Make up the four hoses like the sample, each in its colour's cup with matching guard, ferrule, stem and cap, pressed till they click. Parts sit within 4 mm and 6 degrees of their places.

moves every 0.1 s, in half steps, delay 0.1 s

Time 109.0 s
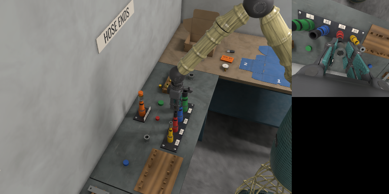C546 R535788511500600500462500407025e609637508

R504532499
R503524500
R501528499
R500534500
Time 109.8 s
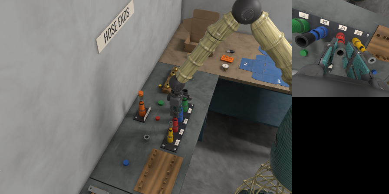C546 R535801511500600500462500407025e601644510

hold
R500500500500500500529
hold
hold
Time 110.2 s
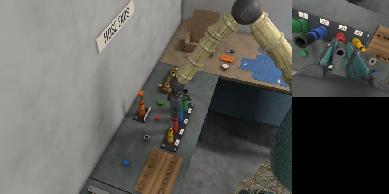C546 R535801511500600500462500407042e601644510

hold
hold
hold
R500488500
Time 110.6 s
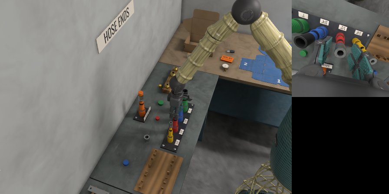C546 R535801511500600500462500407055e601644510

R500466500
R492446494500500500503
R475432489
R450440479
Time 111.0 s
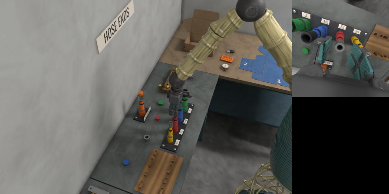C546 R533791510500600500462500407058e606639508

R426462469
R418500466
R424538469
R432564472
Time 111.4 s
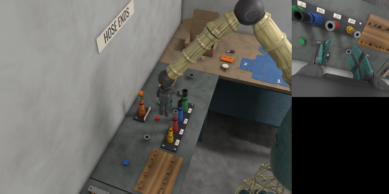C546 R516789503500600500462500407058e598645504

R438574475
R442576476
R443578475
R445578476
